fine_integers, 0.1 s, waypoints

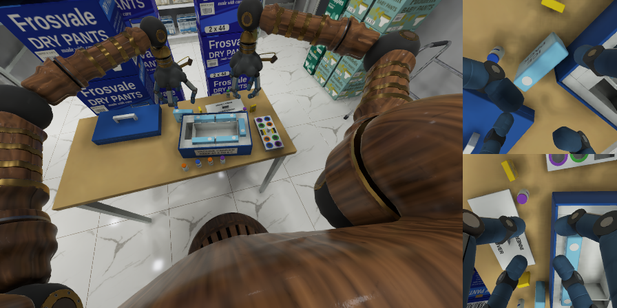R 658 -304 189, 0 0 -100, -45 89 0, 54, tips 0 -37 179, 37 0 179, 0 37 179, -37 0 179. L 757 -4 148, 1 0 -100, -36 -93 0, 110, tips 0 65 179, 34 0 132, 0 -64 179, -34 0 132. Base. Camera 100 -26 670, 47 -18 -87, -36 -93 0
65776,-30369,18902,-7300,30519,-33,5369,0,-3661,17895,3655,12,17886,34,3668,17853,-3663,13,17862,75673,-448,14797,-30850,5766,-106,10954,0,6466,17886,3426,-24,13237,-2,-6448,17877,-3398,-20,13220,0,0,0

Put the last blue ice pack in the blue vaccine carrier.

65787,-30371,18894,-7306,30543,151,5284,0,-3657,17900,3669,24,17882,33,3618,17847,-3678,26,17858,75849,-342,10053,-30820,5904,-26,10993,0,6431,17892,3439,-29,13229,-2,-6438,17884,-3388,47,13191,-17,-56,-2
